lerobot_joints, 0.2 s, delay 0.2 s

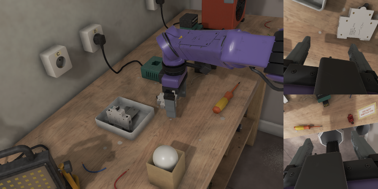R joints 142 -5 23 55 24 -106 55, 581 -88 296, 0 0 -100, 0 -100 0, 94. L joints 106 21 52 57 -33 -87 61, 645 207 46, 0 0 -100, 17 -99 0, 94. Torso joints 742. Camera 327 760 574, 51 -62 -60, -82 -55 -13
{"right_j1.pos": 142.4, "right_j2.pos": -5.4, "right_j3.pos": 22.7, "right_j4.pos": 55.4, "right_j5.pos": 24.1, "right_j6.pos": -106.4, "right_j7.pos": 55.5, "right_grip.pos": 100, "left_j1.pos": 106.0, "left_j2.pos": 20.9, "left_j3.pos": 52.1, "left_j4.pos": 57.0, "left_j5.pos": -33.3, "left_j6.pos": -87.0, "left_j7.pos": 61.3, "left_grip.pos": 100, "t1.pos": 742.1}

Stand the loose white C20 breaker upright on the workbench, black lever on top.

{"right_j1.pos": 142.4, "right_j2.pos": -5.4, "right_j3.pos": 22.7, "right_j4.pos": 55.4, "right_j5.pos": 24.1, "right_j6.pos": -106.4, "right_j7.pos": 55.5, "right_grip.pos": 100, "left_j1.pos": 105.6, "left_j2.pos": 16.0, "left_j3.pos": 51.3, "left_j4.pos": 52.9, "left_j5.pos": -36.5, "left_j6.pos": -82.0, "left_j7.pos": 63.1, "left_grip.pos": 100, "t1.pos": 742.1}
